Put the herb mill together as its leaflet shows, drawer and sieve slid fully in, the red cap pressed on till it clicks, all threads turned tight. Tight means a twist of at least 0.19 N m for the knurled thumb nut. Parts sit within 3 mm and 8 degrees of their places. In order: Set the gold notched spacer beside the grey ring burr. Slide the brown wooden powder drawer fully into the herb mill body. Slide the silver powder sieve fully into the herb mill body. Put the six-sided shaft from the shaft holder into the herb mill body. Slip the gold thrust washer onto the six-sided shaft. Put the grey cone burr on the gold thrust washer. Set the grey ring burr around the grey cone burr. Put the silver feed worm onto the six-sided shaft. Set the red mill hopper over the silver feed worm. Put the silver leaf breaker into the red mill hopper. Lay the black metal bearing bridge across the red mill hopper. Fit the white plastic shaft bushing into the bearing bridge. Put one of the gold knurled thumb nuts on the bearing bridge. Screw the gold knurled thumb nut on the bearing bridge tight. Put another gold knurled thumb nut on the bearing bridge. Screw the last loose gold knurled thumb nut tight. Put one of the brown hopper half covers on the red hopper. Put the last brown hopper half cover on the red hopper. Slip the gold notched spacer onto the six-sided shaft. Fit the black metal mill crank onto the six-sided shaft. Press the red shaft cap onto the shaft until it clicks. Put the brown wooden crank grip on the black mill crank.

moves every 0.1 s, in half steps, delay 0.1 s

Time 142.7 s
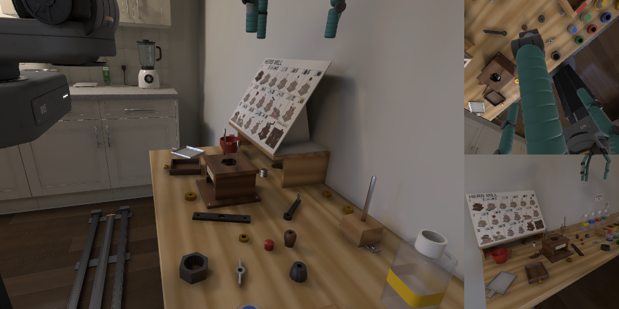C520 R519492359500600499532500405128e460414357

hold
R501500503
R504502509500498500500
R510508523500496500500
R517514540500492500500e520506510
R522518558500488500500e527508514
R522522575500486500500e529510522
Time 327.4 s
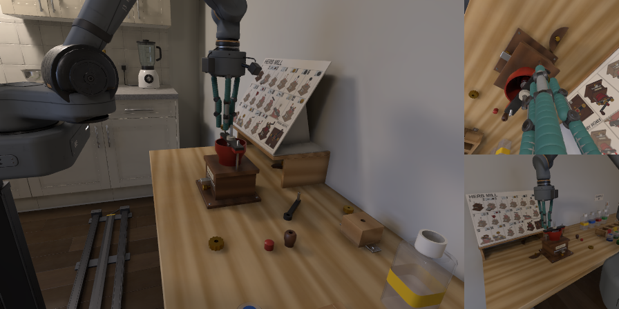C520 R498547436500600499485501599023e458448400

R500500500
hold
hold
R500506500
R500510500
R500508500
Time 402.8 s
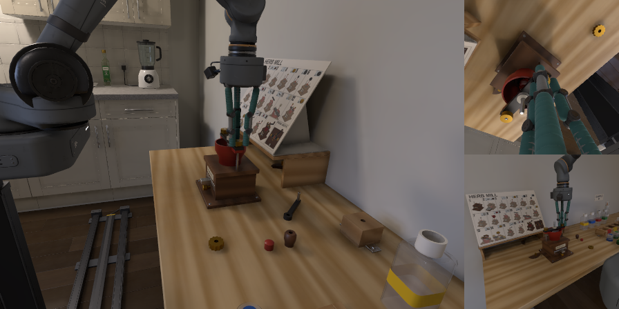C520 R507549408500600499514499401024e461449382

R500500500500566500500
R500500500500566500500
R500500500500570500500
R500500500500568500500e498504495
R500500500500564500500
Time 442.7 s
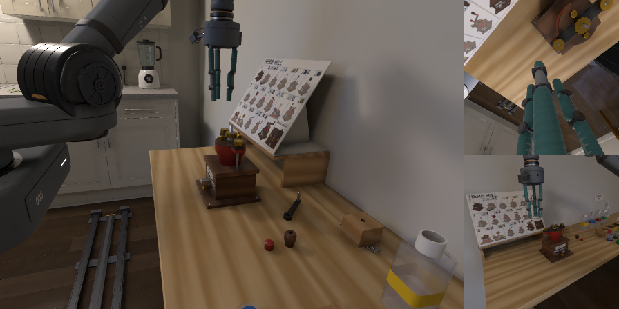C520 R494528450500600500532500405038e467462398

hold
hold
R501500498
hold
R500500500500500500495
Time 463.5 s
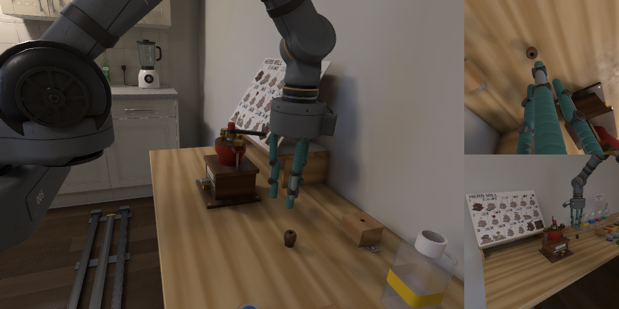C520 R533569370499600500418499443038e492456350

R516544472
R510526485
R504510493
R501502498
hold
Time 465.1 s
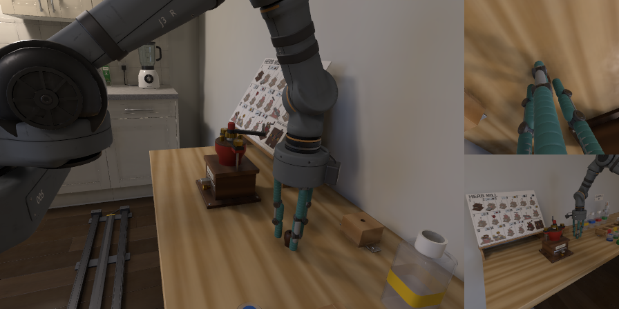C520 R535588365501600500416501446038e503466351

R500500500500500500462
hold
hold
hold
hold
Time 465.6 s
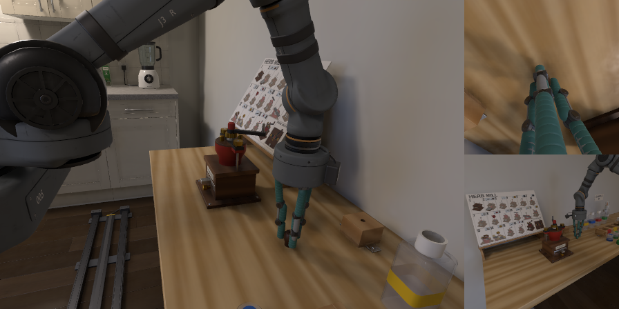C520 R535588365501600500416501446024e503466351

hold
hold
hold
hold
hold
R500472500
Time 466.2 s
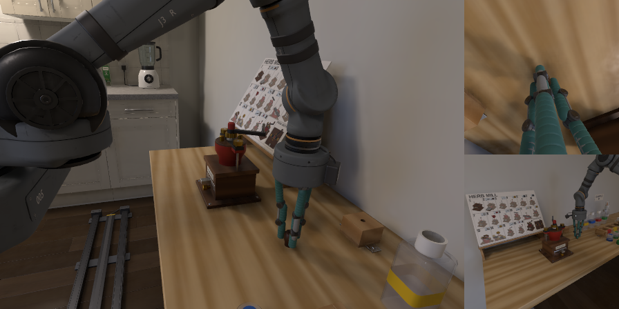C520 R535588365501600500416501446023e503466351

R499444506
R493418521
R490402540
R488396550
R486392553
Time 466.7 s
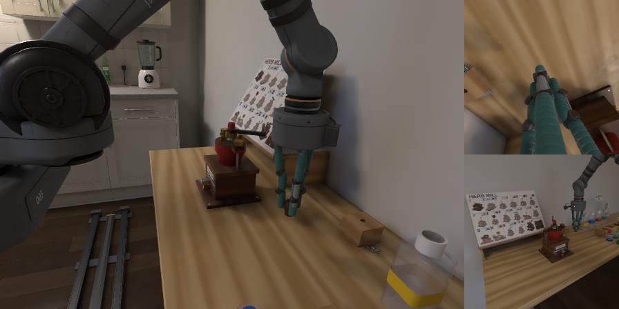C520 R534568370502600500416502446023e494457350

R486392553e458474507
R488394554
R485398560
R483406572501498503500
R479424588499498502500
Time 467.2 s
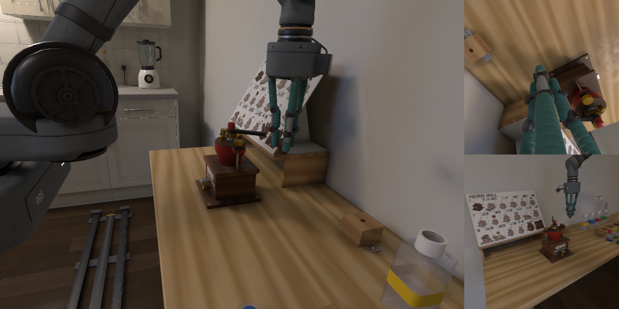C520 R530539386501600500416501446023e483450353

R475446600
R474470602
R477488596
R483498572
R490500545
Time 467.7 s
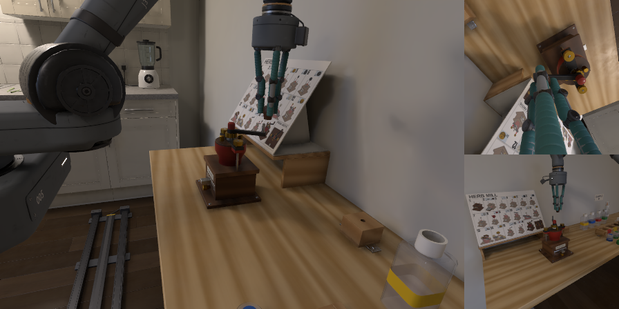C520 R524529411501600499416500445023e481453370

R497500519
hold
hold
R501510507
R503518513
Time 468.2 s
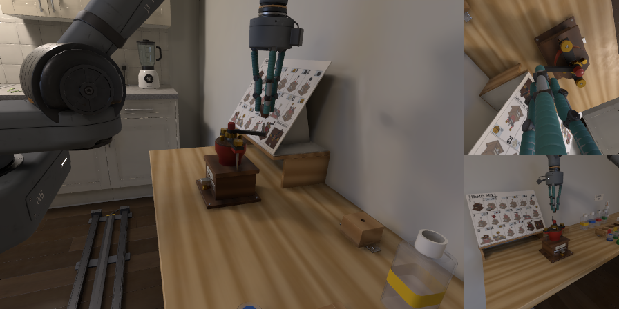C520 R524529415501600500416501445023e481455374

R502520514501500498500
R503516511
R500508504
hold
R500500500
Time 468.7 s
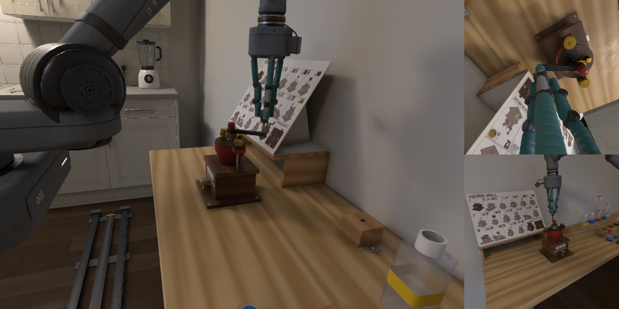C520 R524533417502600500416501445023e481456376

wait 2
R500504500
R500510500
R500512500
R500512500
R497514501
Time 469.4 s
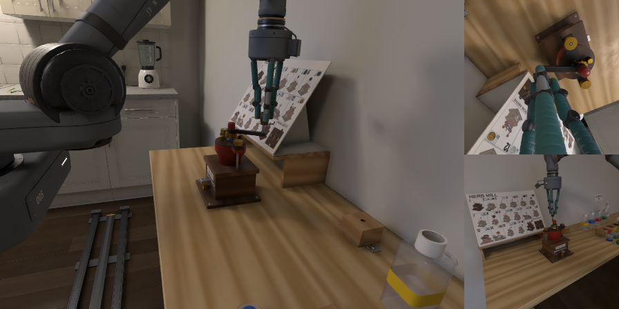C520 R524535417502600500416502445023e481456376

R495518502
R496518500
R498516499
R500510500
hold
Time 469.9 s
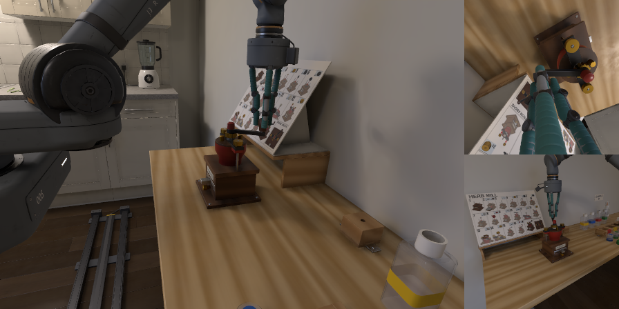C520 R523539417502600500416502445023e481456376

hold
hold
R500500500500500500510
hold
hold
hold
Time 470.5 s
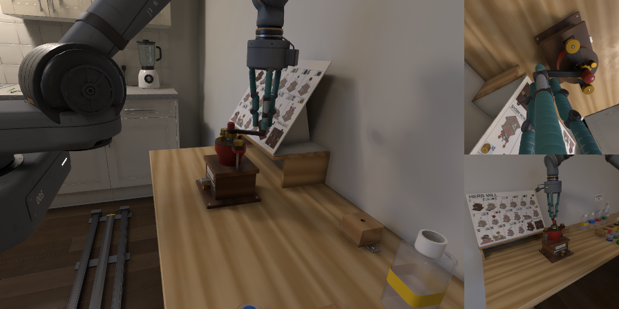C520 R523540417502600500416502445030e481457376

hold
hold
R500480500
R498458499
R489440490
R478434477500500500526
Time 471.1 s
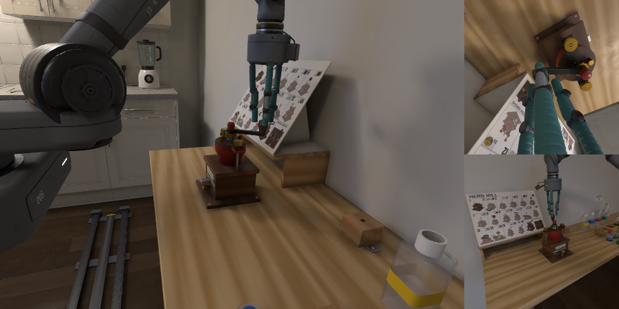C520 R523535417502600500416502445033e481456375

R460440459
R446452443
R444460442
R453468451
R469480468
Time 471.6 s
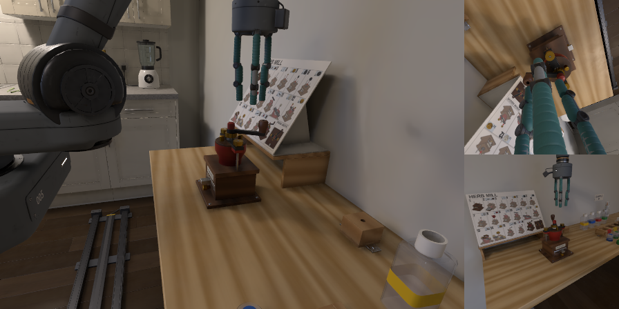C520 R513520406503600501416503445053e470445363

R481488481
R489496490
hold
hold
hold
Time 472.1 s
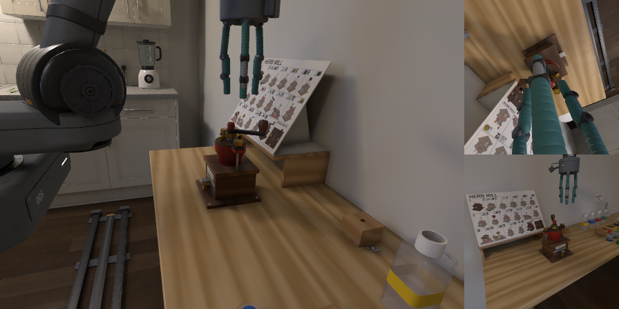C520 R507517401502600501416502445059e466443358

hold
hold
hold
hold
hold
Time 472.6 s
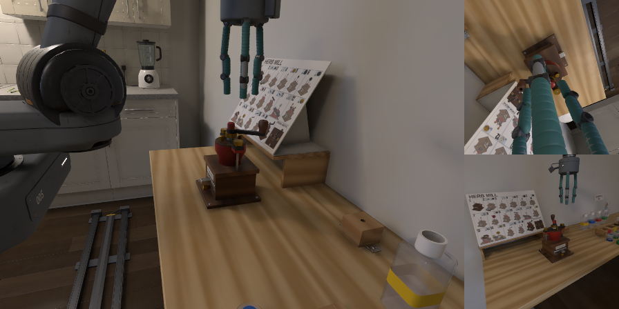C520 R508517401502600500416502445059e466443358

hold
hold
hold
hold
hold
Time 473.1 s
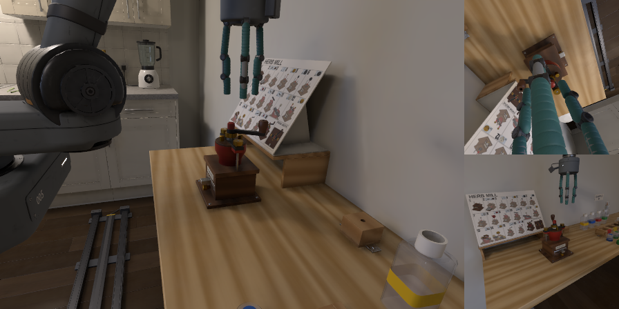C520 R508517401502600500416502445059e466443358

done
